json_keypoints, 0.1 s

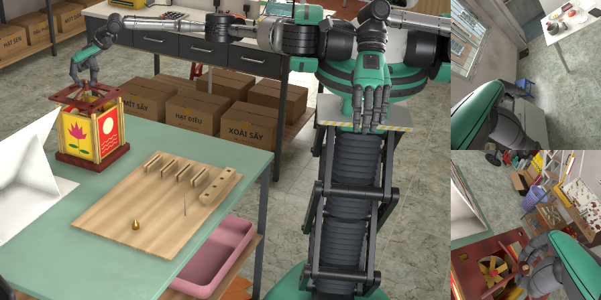R -52 -895 260, 0 -1 -100, 21 -98 1, 18, tips 15 27 124, 24 60 124, 6 60 125, -10 42 56, -22 42 51. L 488 -92 483, 0 0 -100, -100 0 0, 96, tips 15 12 123, 21 -106 124, 4 -106 125, -13 -107 122, -28 -104 102. Base. Camera 1679 -267 1056, -86 -8 -50, -11 99 3
{"right": {"points": [-52.3, -894.1, 379.7, -56.2, -876.5, 259.6, -48.2, -913.3, 259.8], "thumb": [15.4, 27.2, 124.0], "index": [23.9, 59.6, 124.3], "middle": [5.8, 60.2, 124.9], "ring": [-10.4, 41.9, 56.0], "little": [-22.0, 41.8, 50.9]}, "left": {"points": [488.8, -92.1, 602.6, 430.3, -92.2, 482.9, 546.3, -92.2, 482.4], "thumb": [15.0, 12.0, 123.1], "index": [21.1, -105.7, 124.2], "middle": [3.9, -106.2, 125.3], "ring": [-12.6, -106.9, 121.5], "little": [-28.2, -104.4, 102.2]}, "base": [0.0, 0.0, 0.000]}

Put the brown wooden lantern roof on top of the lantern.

{"right": {"points": [-39.4, -887.1, 379.4, -41.7, -876.5, 259.3, -36.8, -899.1, 259.5], "thumb": [16.4, 46.3, 118.1], "index": [22.4, 52.5, 121.7], "middle": [5.8, 49.9, 120.0], "ring": [-10.7, 42.1, 55.8], "little": [-21.2, 41.0, 51.5]}, "left": {"points": [488.9, -91.6, 602.6, 430.4, -91.7, 482.9, 546.4, -91.7, 482.4]}, "base": [-0.1, 0.0, 0.000]}
